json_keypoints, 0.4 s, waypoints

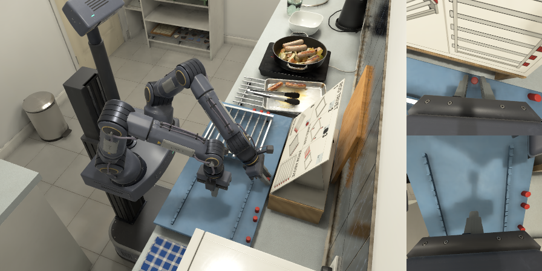R 481 -185 138, 0 0 -100, 100 1 0, 0. L 637 -14 79, 54 9 -84, 17 -98 0, 27. Base. Camera 744 -814 1164, -29 62 -73, 92 38 -5
{"right": {"points": [481.3, -184.6, 258.1, 471.2, -184.6, 138.1, 491.2, -184.5, 138.1]}, "left": {"points": [572.4, -25.5, 179.2, 640.9, -37.5, 78.6, 632.7, 8.9, 78.5]}, "base": [0.0, 0.0, 0.000]}

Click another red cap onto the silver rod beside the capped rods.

{"right": {"points": [481.3, -184.4, 258.0, 471.2, -184.7, 138.0, 491.2, -184.5, 138.0]}, "left": {"points": [572.3, -25.5, 179.2, 638.5, -24.3, 78.6, 635.0, -4.5, 78.5]}, "base": [0.0, 0.1, 0.000]}
